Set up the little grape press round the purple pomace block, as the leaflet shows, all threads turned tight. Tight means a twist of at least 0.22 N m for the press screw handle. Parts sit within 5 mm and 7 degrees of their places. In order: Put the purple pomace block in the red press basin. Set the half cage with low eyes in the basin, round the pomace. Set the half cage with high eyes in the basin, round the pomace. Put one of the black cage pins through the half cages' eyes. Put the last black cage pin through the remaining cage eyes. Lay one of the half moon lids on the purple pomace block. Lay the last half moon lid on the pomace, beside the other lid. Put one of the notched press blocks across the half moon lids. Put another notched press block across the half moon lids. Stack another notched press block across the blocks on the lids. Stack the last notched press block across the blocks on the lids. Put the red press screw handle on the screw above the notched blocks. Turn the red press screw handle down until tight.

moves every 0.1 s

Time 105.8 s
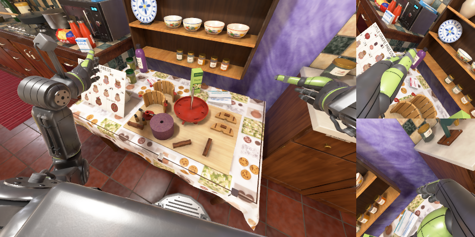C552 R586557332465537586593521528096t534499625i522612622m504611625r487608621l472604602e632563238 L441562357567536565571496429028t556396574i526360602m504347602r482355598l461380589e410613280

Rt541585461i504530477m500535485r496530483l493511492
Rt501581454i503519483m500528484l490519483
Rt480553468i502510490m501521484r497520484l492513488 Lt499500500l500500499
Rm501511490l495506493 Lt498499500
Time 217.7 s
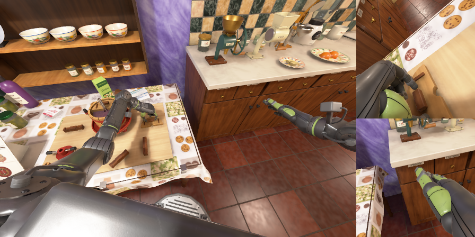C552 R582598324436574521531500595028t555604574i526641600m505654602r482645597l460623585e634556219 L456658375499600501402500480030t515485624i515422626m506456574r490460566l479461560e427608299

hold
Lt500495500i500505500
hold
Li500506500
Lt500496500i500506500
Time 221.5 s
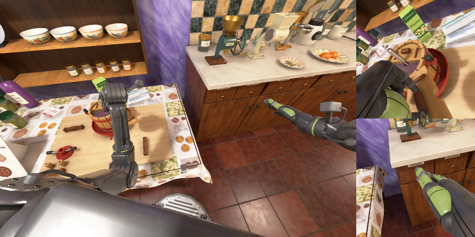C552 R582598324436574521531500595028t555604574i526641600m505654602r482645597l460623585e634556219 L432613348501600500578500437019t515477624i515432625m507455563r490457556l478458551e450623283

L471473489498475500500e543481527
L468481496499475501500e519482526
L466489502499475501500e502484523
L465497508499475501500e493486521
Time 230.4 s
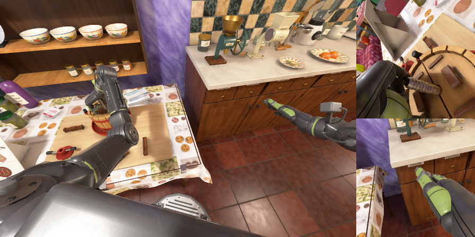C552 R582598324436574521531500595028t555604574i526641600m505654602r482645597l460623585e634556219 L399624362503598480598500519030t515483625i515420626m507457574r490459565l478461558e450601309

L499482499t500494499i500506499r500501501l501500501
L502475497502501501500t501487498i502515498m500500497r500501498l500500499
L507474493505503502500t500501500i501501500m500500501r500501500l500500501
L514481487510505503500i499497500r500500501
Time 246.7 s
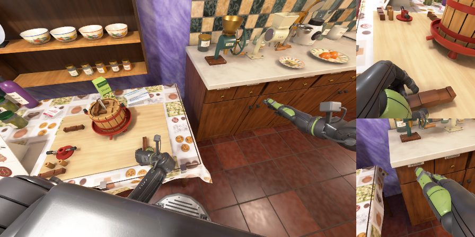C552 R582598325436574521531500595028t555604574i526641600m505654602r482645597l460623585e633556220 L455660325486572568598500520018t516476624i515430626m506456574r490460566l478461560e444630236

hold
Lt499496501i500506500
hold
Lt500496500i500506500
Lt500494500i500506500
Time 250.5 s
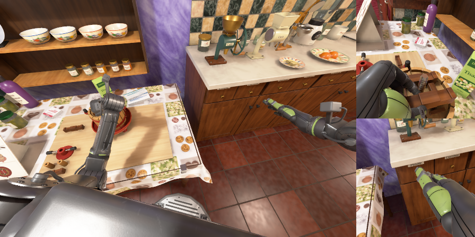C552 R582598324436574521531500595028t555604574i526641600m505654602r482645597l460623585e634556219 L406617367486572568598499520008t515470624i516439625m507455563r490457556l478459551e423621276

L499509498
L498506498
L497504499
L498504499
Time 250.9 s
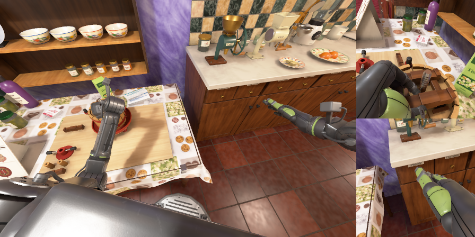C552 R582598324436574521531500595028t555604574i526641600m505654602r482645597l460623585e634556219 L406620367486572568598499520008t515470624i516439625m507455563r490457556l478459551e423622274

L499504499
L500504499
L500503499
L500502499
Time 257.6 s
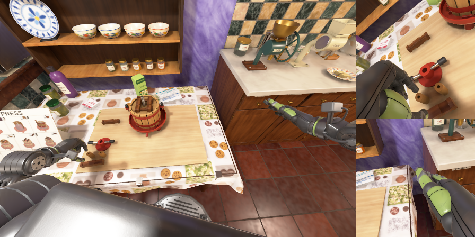C552 R583598324436574521531500595028t555604574i526641600m505654602r482645597l460623585e635556219 L394636308500600500516500401019t515477624i515430626m507457574r490460566l479461560e399598209

hold
L496501501500500500500
hold
hold
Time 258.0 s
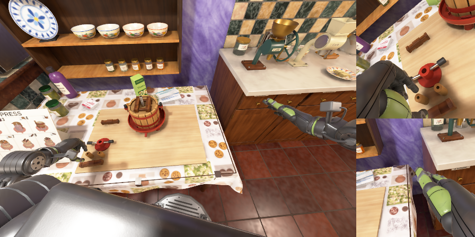C552 R582598325436574521531500595028t555604574i526641600m505654602r482645597l460623585e634556220 L393636308500600500516500401019t515477624i515430626m507457574r490460566l479461560e398598209

hold
hold
L501507499
L500516498
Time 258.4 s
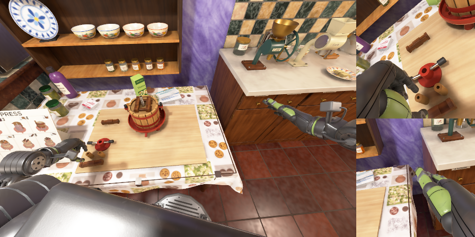C552 R582598325436574521531500595028t555604574i526641600m505654602r482645597l460623585e634556220 L393637307500600500516500401019t515477624i515430626m507457574r490460566l479461560e398599209

L500525499
L500530500
L500526500
L500518500
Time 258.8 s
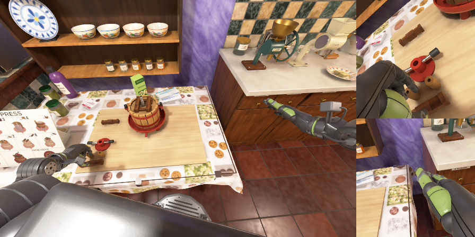C552 R582598325436574521531500595028t555604574i526641600m505654602r482645597l460623585e634556220 L393648307500600500516500401019t515477624i515430626m507457574r490460566l479461560e402602208

L500509500
hold
hold
hold
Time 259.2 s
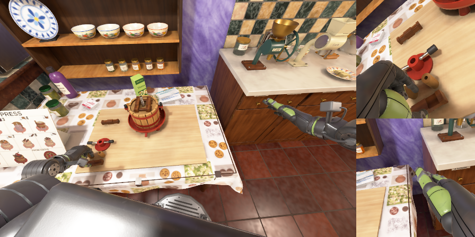C552 R582598325436574521531500595028t555604574i526641600m505654602r482645597l460623585e634556220 L393651307500600500516500401019t515477624i515430626m507457574r490460566l479461560e403602208

L501506500
L502513501
L501516501
L500515500
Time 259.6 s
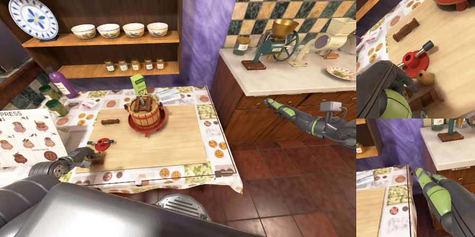C552 R582598325436574521531500595028t555604574i526641600m505654602r482645597l460623585e634556220 L394656307500600500516500401019t515477624i515430626m507457574r490460566l479461560e404604208

L500513500
L500509501
L500505501
hold
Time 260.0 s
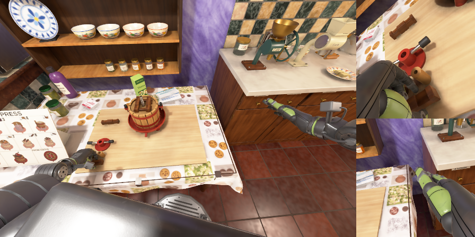C552 R582598325436574521531500595028t555604574i526641600m505654602r482645597l460623585e634556220 L394660307500600500516500401019t515477624i515430626m507457574r490460566l479461560e405605209

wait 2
Lt500495500i500506500
hold
Lt500495500i500507500
Lt500495500i501507500
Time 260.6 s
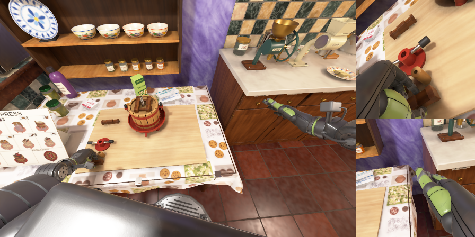C552 R582598325436574521531500595028t555604574i526641600m505654602r482645597l460623585e634556220 L394660307500600500516500401011t515472624i515435626m507457574r490460566l479461560e406605209

Lt500496500i501507500
Lt500497499i501505498
Lt501491497i502510496m500500498r500500498l500500498
Lt502484495i503515494m500500497r500500497
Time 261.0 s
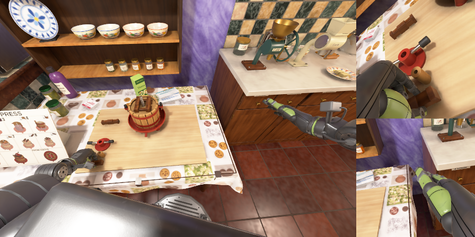C552 R582598325436574521531500595028t555604574i526641600m505654602r482645597l460623585e634556220 L394660307500600500516500401009t515472625i516439625m507456574r490460566l479461559e406605209

L500494500t502482494i503516494m500500497l501500497
L500484500m500500497r500500497
L501471501m500500497r500500497l501499497
L503460503500502500500m500500497
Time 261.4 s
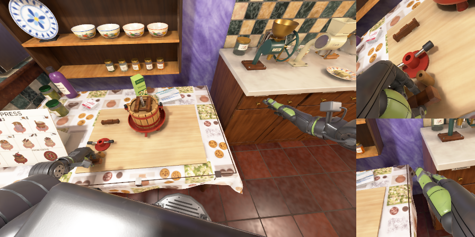C552 R582598325436574521531500595028t555604574i526641600m505654602r482645597l460623585e634556220 L394653307500600500516500401008t515470624i517439625m507456569r490460562l479460556e404603208

L509455508500506500500i501517494m500500497r500500497l500500498
L517455515500511500500m500500497l500500498
L525462522500515500500m500500497r500499497l500500498
L531473528500518500500
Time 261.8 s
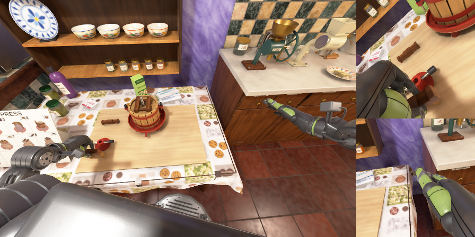C551 R582598325436574521531500595028t555604574i526641600m505654602r482645597l460623585e634556220 L401635313500600500501501400008t515470624i515439625m507456566r490460559l479460553e394598215

L534483533499518499500m500499498r500499498l500499498
L536487537500518499500
L536488539500516500500
L536485541500514500500m500499499r500499499l500499499
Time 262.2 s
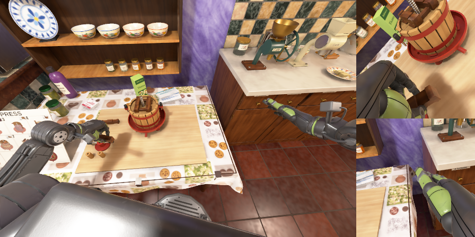C552 R582598325436574521531500595028t555604574i526641600m505654602r482645597l460623585e634556220 L416629328500600500475500403008t515470624i515439625m507455564r490459557l478459551e383595236

L533481541500511500500
L531477540501508499500
L528475538501505499500r499498499
L523476534e497476548
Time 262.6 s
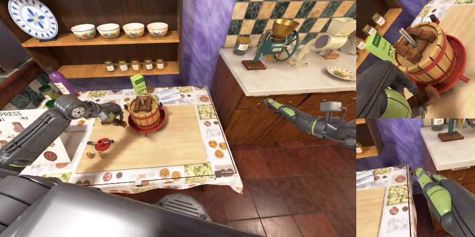C552 R582598324436574521531500595028t555604574i526641600m505654602r482645597l460623585e634556219 L430620345500600499463499407008t515470624i515439625m507454563r490458556l478458551e378586262

L520476531e505487542
L520474532501498499500e520511542
L522471533501497499500e531521546
L524469535501495500500
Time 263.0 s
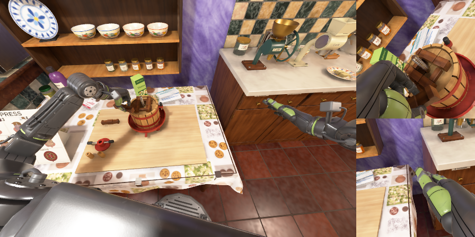C552 R582598324436574521531500595028t555604574i526641600m505654602r482645597l460623585e634556220 L438610359500600499465499406008t515470624i515439625m507454563r490457555l478458551e385587281

L524466536501492500500
L524465536500489500500
L524466536501486500500
L523478533501483500500
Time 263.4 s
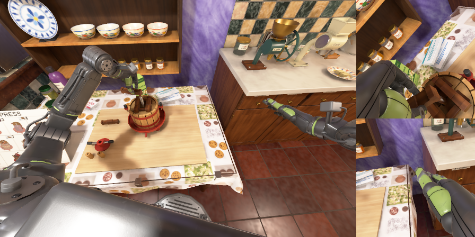C552 R582598324436574521531500595028t555604574i526641600m505654602r482645597l460623585e634556219 L449596375500600499480499402008t515470624i515439625m507454563r490457555l478458551e401586302

L521495529501482500500
L516518521501485500500
L509537513501489500500
L503540505501494500500
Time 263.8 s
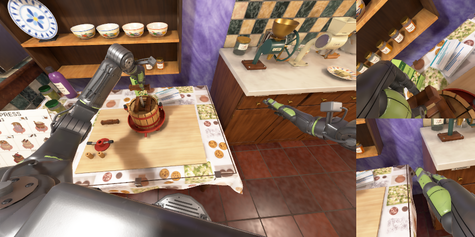C552 R582598324436574521531500595028t555604574i526641600m505654602r482645597l460623585e633556219 L456602385500600500502500400008t515470624i515439625m507454563r490457555l478458551e412588308

L500532501
L499518499500499500500
hold
hold
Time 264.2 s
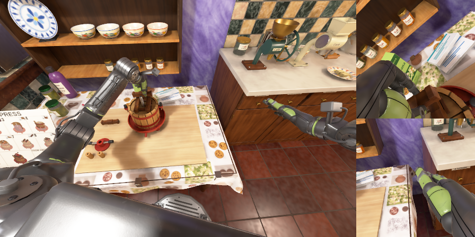C552 R582598324436574521531500595028t555604574i526641600m505654602r482645597l460623585e634556219 L456611385500600500505500400008t515470624i515439625m507454563r490457555l478458551e413592306

hold
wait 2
L498498498
hold
hold
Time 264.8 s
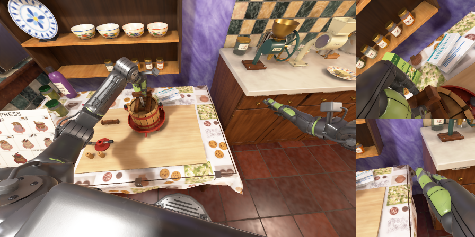C552 R582598324436574521531500595028t555604574i526641600m505654602r482645597l460623585e634556219 L456611385500600500505500400008t515470624i515439625m507454563r490457555l478458551e412592306

L500502499496500503500
L501506499492500506500
L502507500491500508500
L501508499491499508500
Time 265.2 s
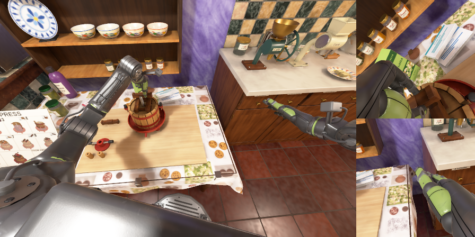C552 R582598324436574521531500595028t555604574i526641600m505654602r482645597l460623585e634556219 L456613385492599491505491401008t515470624i515439625m507454563r490457555l478458551e416591309

L500508499493499506500
L499507500
L498504501499500501500
L497501501
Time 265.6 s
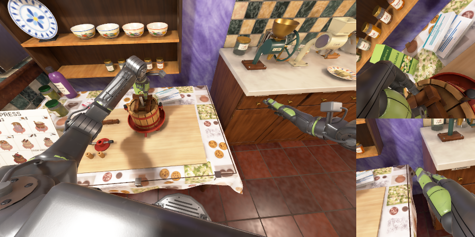C552 R582598324436574521531500595028t555604574i526641600m505654602r482645597l460623585e634556219 L456617385487598484507484401008t515470624i515439625m507454563r490457555l478458551e419590311

L497500500502500499500
L498500498504500498500
L499500496503500497500
L500500496501500497500
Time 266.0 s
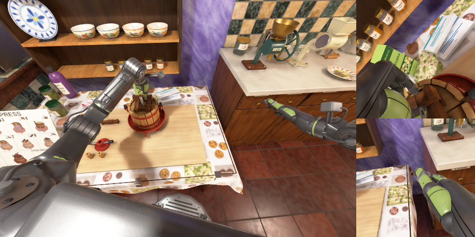C552 R582598324436574521531500595028t555604574i526641600m505654602r482645597l460623585e634556219 L455617385489599487506488401008t515470624i515439625m507454563r490457555l478458551e417591309

L500500498500500497500
L499500499500500497500
L497500500
L497500501501500499500
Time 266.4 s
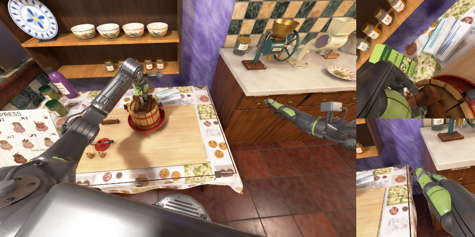C552 R582598324436574521531500595028t555604574i526641600m505654602r482645597l460623585e634556219 L455617385493599487506488401009t515470624i515439625m507454563r490457555l478458551e416592309

L497501500503499499500
L498501499505499498500
L499501497506499498500
L499502497505499498500
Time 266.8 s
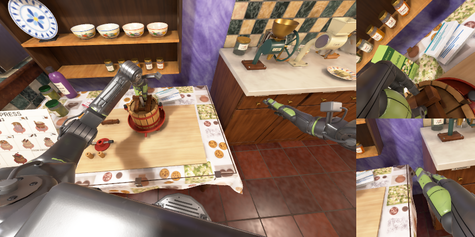C552 R582598324436574521531500595028t555604574i526641600m505654602r482645597l460623585e634556219 L455617385495600494507494400009t515470624i515439625m507454563r490457555l478458551e414593307

hold
L499501498
L500501498500500500500
hold
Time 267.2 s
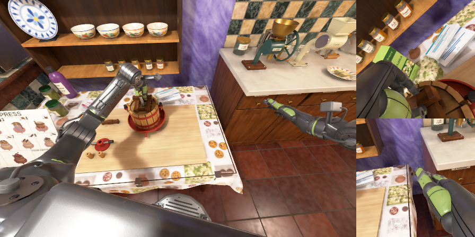C552 R582598324436574521531500595028t555604574i526641600m505654602r482645597l460623585e634556219 L455618385496600496507497400009t515470624i515439625m507454563r490457555l478458551e413594305

hold
L499499499500500500500
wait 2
Lt503483495i503516495
Lt502490497i502510497
L499501499t500498500i500502500
Lt499502500i499498500
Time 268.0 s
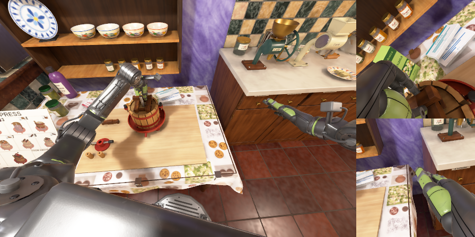C552 R582598324436574521531500595028t555604574i526641600m505654602r482645597l460623585e634556219 L455618385497600497507497400010t516471624i516439625m507454563r490457555l478458551e413594305

Lt499503500i499496500
Lt500505500i500492500m500500502r500501501l500501501
Lt500505500i500491500m500499504r500501502
Lt500502500i499490500m500501505r500502506l501502505
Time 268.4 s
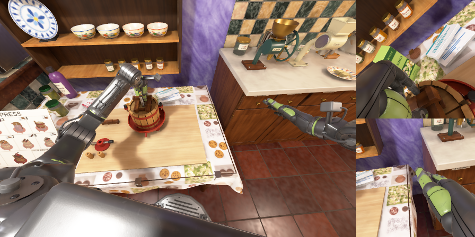C552 R582598324436574521531500595028t555604574i526641600m505654602r482645597l460623585e634556219 L455618385496600497507497400017t515477624i516435625m507454565r490458556l478459551e413594305

Li499491500m499502508r500501504l501501504
Lt500499500i499495500m499502507r500502506l501501506
Li500501500r500501505
Li500504500l501501504
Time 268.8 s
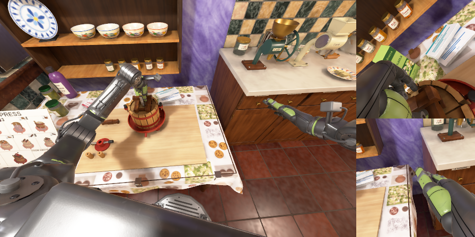C552 R582598324436574521531500595028t555604574i526641600m505654602r482645597l460623585e634556219 L455618384496600496507497400021t515477624i515426625m506457573r490460564l479461558e413594305

Lt500498500m500500501r500500502l500500502
L500496499r500500501l500500501
L500487499
L499477500
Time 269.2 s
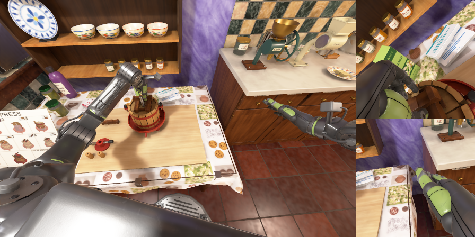C552 R582598324436574521531500595028t555604574i526641600m505654602r482645597l460623585e634556219 L455616384496600496507497400017t515476624i515430625m506457574r490460566l478461560e413594306

L498468499t500501500
L495461498499500498500
L488454498499500496500
L478461497498500493500
